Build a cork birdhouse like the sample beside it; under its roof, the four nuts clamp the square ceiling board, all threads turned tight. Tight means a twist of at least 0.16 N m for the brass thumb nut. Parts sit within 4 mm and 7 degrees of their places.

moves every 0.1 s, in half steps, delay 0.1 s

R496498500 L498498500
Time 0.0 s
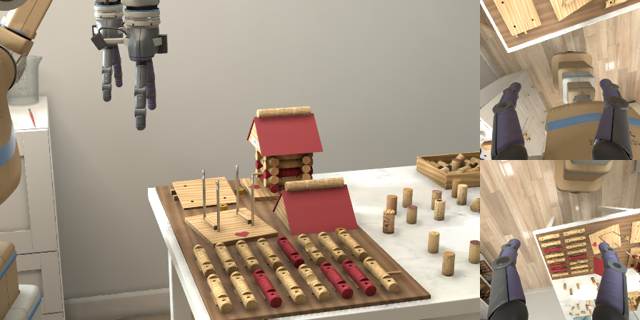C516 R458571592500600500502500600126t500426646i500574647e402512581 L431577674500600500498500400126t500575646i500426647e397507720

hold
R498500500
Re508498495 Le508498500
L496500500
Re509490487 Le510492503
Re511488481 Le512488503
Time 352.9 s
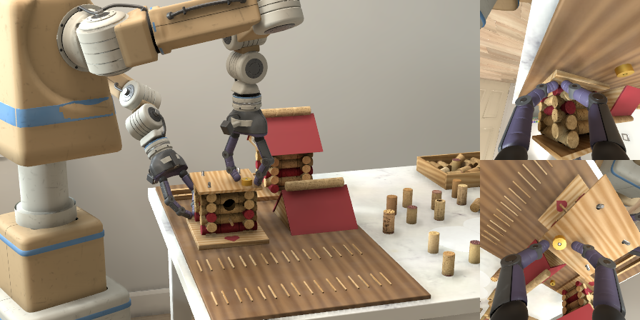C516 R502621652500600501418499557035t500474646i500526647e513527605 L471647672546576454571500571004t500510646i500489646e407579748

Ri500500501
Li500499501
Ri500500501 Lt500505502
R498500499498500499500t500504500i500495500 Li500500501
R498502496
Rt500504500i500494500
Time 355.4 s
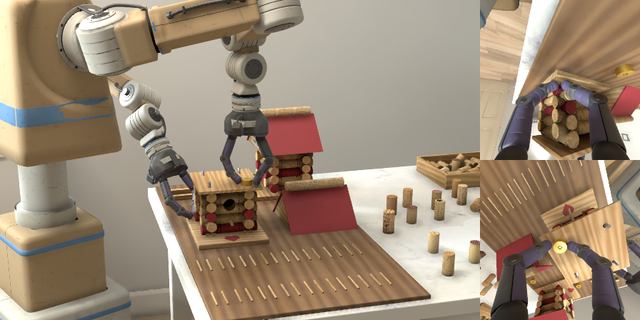C516 R502621651500600500404500528027t500476645i500520645e513527605 L471647672546576454571500571004t500510646i500490647e407579748

Rt500494501i500509501
Rt500495500i500507501
Ri500506501
R497496500t500502500i500499501
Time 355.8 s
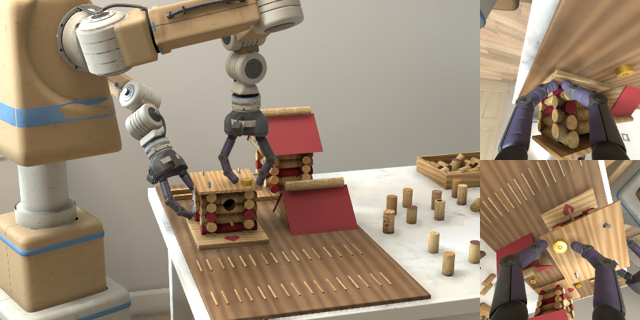C516 R502621651500600500404500528039t500470646i500526646e513527605 L471647672546576454571500571004t500510646i500490647e407579748

R496484499t500508499i500492499
R496468499t500512498i500486497 L495506504
R497462500t500511497i500485495 L491496506
R497466500t500497501i500505501 L483482512t500503502
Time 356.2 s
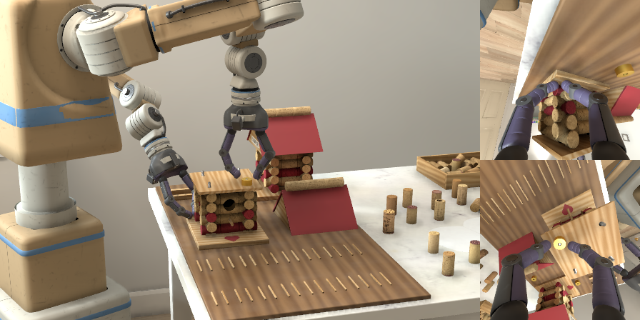C516 R502616651500600500404500528018t500481644i500515644e513524604 L470647672546577455571500571006t500512647i500489647e407579748

R497478500e496482499 L470466523i500499500
L457458530t500498499i500501499
L458464529
L469474522t500497499
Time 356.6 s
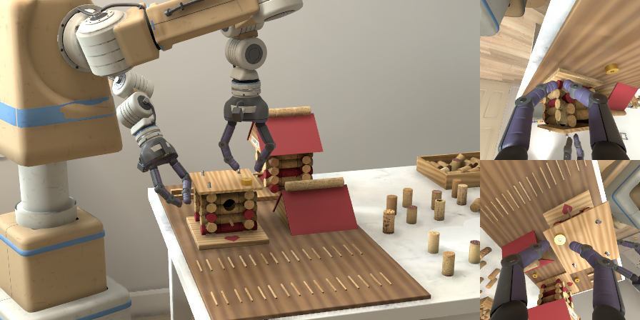C516 R502614651500600499404500527033t500475646i500524646e512521604 L463640678546577455570500571006t500512647i500490647e403575756

L474476525502500504500t500499499
L471470536507500508500e495460526
L461460553510500510500e495440534
L451450569512500514500
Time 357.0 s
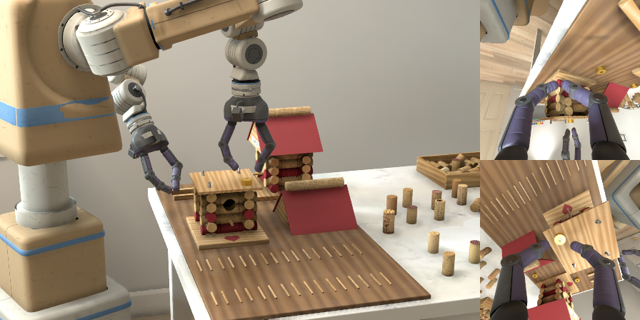C516 R502614651500600500404500527034t500474646i500525646e512521604 L457634686542580458570500571004t500511646i500490646e400567762

L445446577515500516500
L444444578517500518500
L445444577515500516500
L445444577514498518500
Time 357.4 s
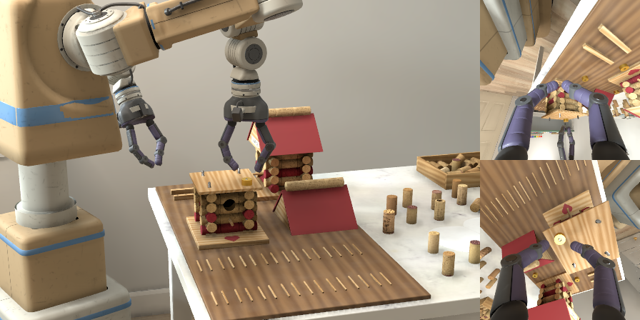C516 R502614651500600499404500527034t500474646i500525646e512521604 L445623703533589468570500571005t500511646i500490646e395551771

L445444577514498518500
L447444578517500518500
L447444578517500518500e457426518
L448444573515500516500e452418511
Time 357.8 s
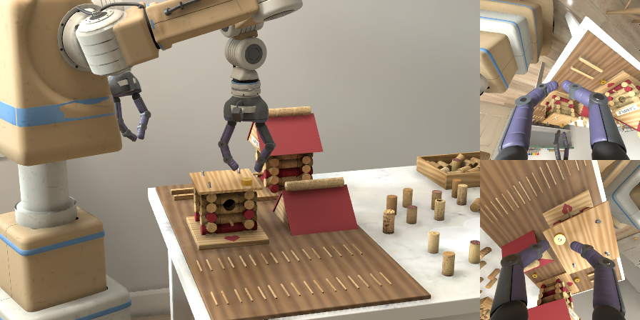C516 R502614651500600499404500527034t500474646i500525646e512521604 L434612719523595478569500572005t500511646i500490646e386537776

L445442577515500516500e448416503
L444444575514500518500e445416497
L445444577516500519500e446420492
L447444575517500518500e448426486
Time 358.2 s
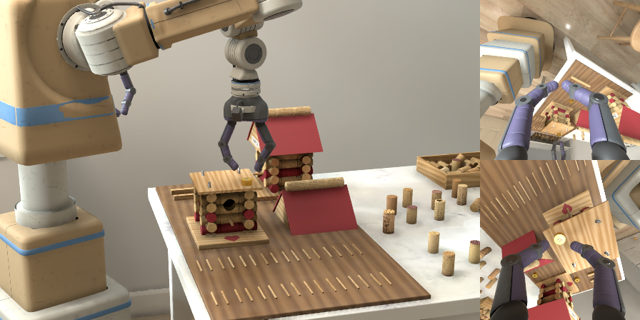C516 R502614651500600499404500527034t500474646i500525646e512521604 L422600736512599489569500572005t500511646i500490646e373519776

L449446572515500516500e453430480
L453450567514500515500e458434476
L463460552510500513500e473454480
L475472534508500509500e486470485
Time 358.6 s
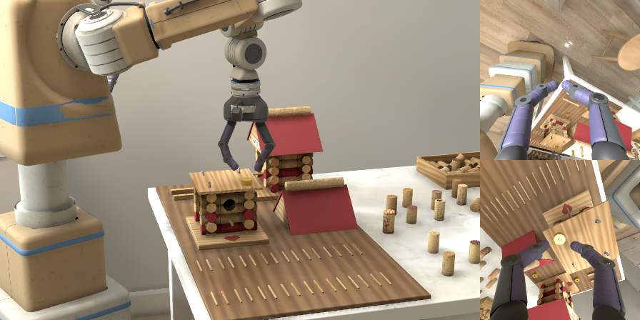C516 R502614651500600499404500527034t500474646i500525646e512521604 L412590751502600498569500573005t500511646i500490646e363506772

L488486516e497484490
hold
hold
L500496497
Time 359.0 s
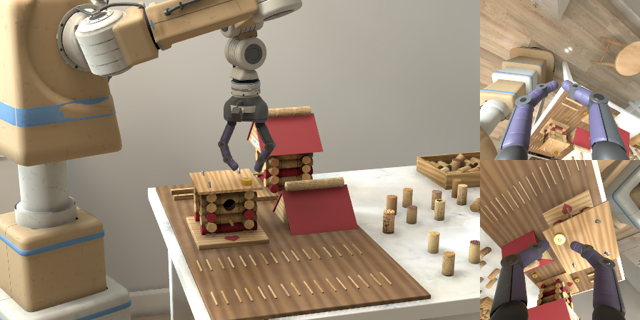C516 R502614651500600499404500527034t500474646i500525646e512521604 L411589753500600500569500573005t500511646i500490646e362504771

hold
B501500495
B501499485
B502498474
B503498463
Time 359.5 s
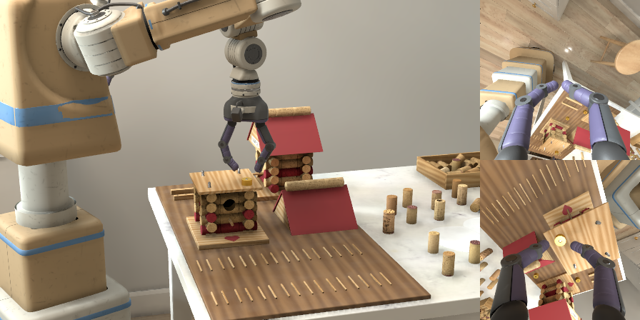C516 R502614648500600499405500530034t500474646i500525646e511521599 L414589753500600500571500571005t500511646i500490646e368504772

B503498454
B504497444
B505496437
B505495432
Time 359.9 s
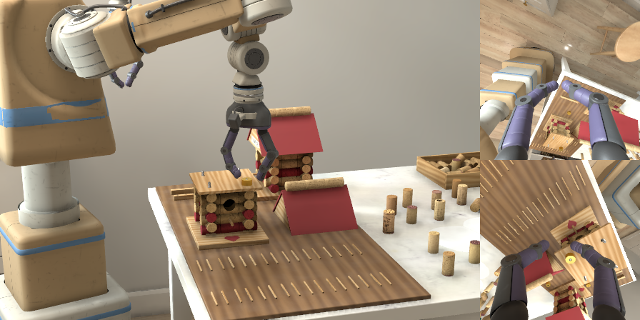C516 R503614632500600499410500544034t500474646i500525646e504521581 L431589749500600500580500559005t500511646i500490646e390504775

B505495427
B505495421
B505495421
B506495420
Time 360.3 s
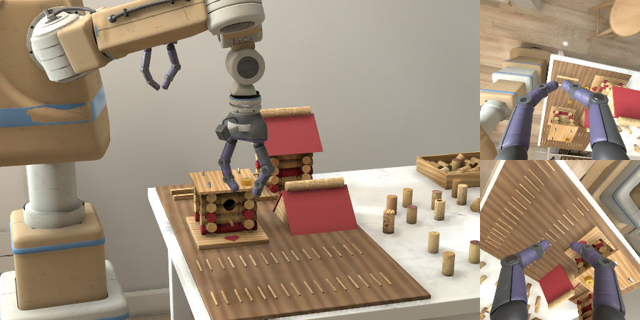C516 R500614608500600500422500563034t500474646i500525646e489521558 L456589738500600500592500540005t500511646i500490646e422504772

B506495420
B505495425
B505495427
B505496435
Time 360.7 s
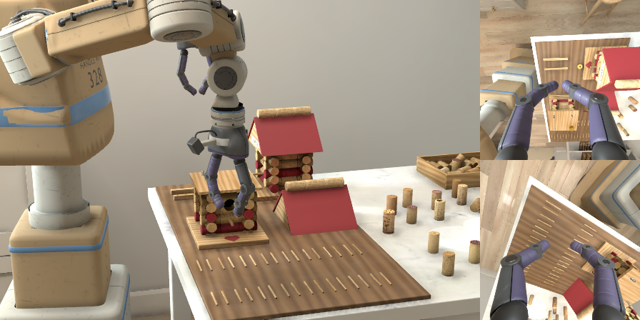C516 R491614585499600500439500579034t500474646i500525646e469521539 L478589721500600500598500518005t500511646i500490646e452504763

B504497440
B504497447
B503497457
B502498467
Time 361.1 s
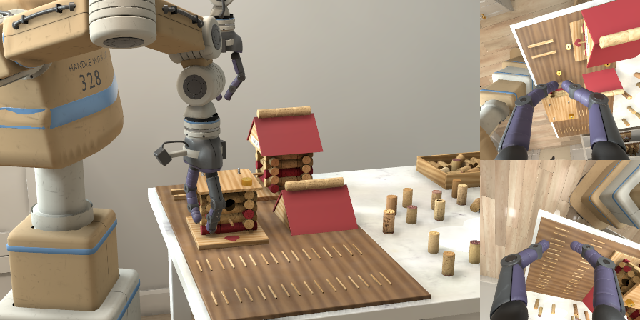C516 R481614569500600500453500588034t500474646i500525646e453521528 L491589706500600500600500501005t500511646i500490646e472504752

B501499478
B501500489
hold
hold
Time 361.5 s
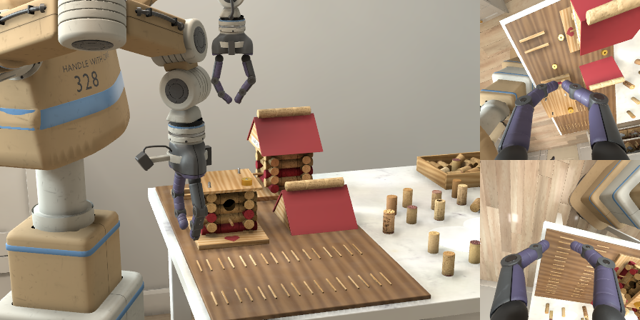C516 R477614565500600500458500591034t500474646i500525646e448521526 L495589700500600500600500495005t500511646i500490646e477504749

hold
hold
R497502513506494499500t500502500i500498500 L495510497500492500500t500503500i500497500
R496508530511486495500t500512500i500489500 L493526495500482500500t500514500i500486500
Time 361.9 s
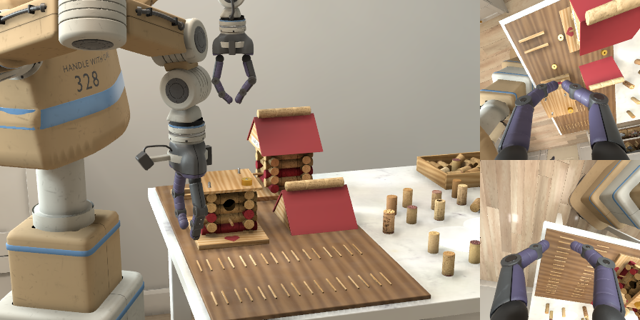C516 R477614565499600500458500591034t500474646i500525646e448522526 L495589700500600500600500496005t500511646i500490646e477505749

R493514544515480493500 L490542492500472500500
R492518555521474491500t500512500i500489500 L490552490500464500500
R491520561522472489500t500502499i500496499 L490556490500462500500
R493520563522472487500t500505498i500492497 L489558488500462500500
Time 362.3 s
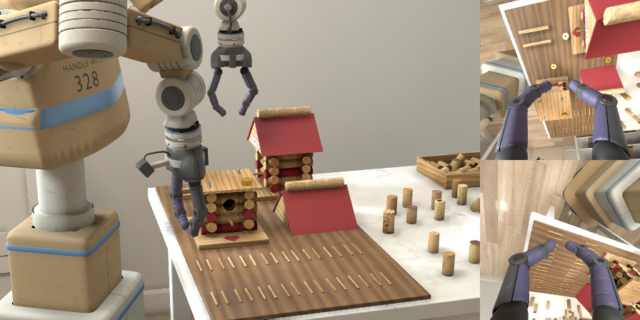C516 R476618576504599513443491582010t500487646i500514646e449527525 L494599698500600500598500518031t500524646i500477646e482510746

R493520561522472487500t500501500i500499500 L487558488500462498500
R491520561524472487500t500505499i500495499 L488556490500462498500e526530480
R491520561523472485500t500507498i500492497 L488556490500462498500e526532478
R493520561521474483500t500500501i500499501 L490558490500462500500e526536478
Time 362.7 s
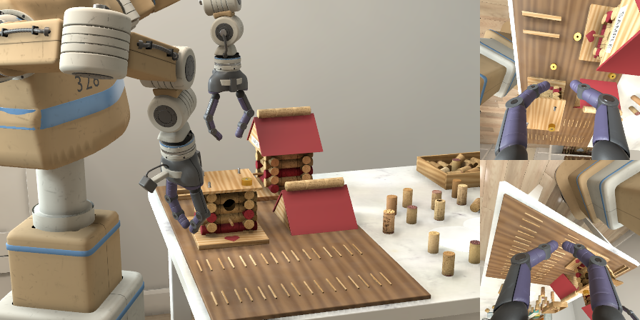C516 R475622590509595530427486566003t500490645i500510645e449534523 L492612696500600501589499545032t500525646i500476646e488517742

R493520561520474481500t500501500i500499500 L489558488498462500500
R492520563520474479500t500497501i500504502e502544500 L490558490498462500500
R491520561520476479500t500498501i500502501e503542503 L490554490500464498500
R492522563520476479500e501550504 L488556490500462498500e518562488
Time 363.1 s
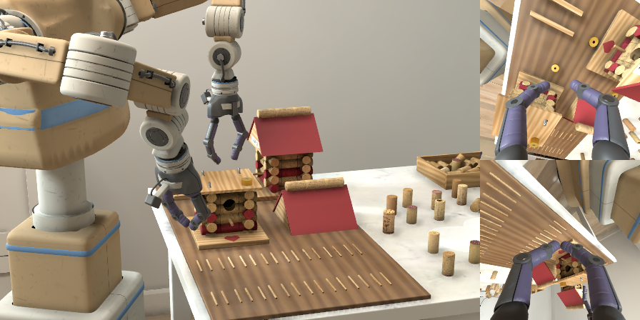C516 R474627603514588545413489549001t500491645i500509645e450543524 L490625694500600500573500568032t500525646i500476646e493526737

R494520557518478480500 L488554490500464500500
R494518555518480478500 L490552490500466500500
R493514543515484482500 L492542493500474498500
R496508528510490488500 L495528497500486498500
